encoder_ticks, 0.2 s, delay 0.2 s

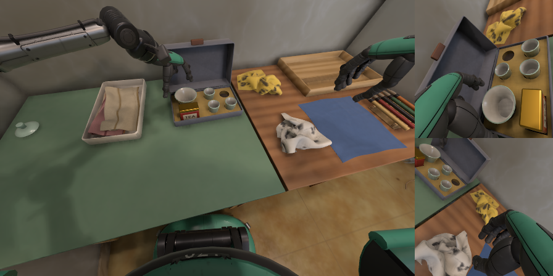R joints 112 103 -80 124 99 -69 0, 433 -373 207, 0 0 -100, 93 37 0, 30, tips 15 24 124, 21 69 126, 4 70 125, -13 70 121, -28 72 109. L joints 104 42 -92 96 82 -52 14, 603 65 107, 2 -1 -100, -73 68 -2, 96, tips 15 12 123, 24 -105 124, 6 -106 125, -10 -41 66, -22 -39 60. Torso joints 158. Base. Head -4 44. Camera 181 -6 423, 53 -5 -85, -7 -100 2
3326,3225,1139,3458,3170,1260,2046,30,15,24,124,21,69,126,4,70,125,-13,70,121,-28,72,109,3235,2526,1006,3135,2977,1461,2203,96,15,12,123,24,-105,124,6,-106,125,-10,-41,66,-22,-39,60,158,0,0,2048,2003,2549

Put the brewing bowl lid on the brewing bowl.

3325,3225,1138,3458,3169,1262,2046,30,15,24,124,21,69,126,4,70,125,-13,70,121,-27,72,109,3238,2562,1010,3162,2981,1454,2201,96,15,12,123,24,-105,125,6,-107,125,-10,-41,66,-21,-39,60,159,0,0,2048,2005,2548
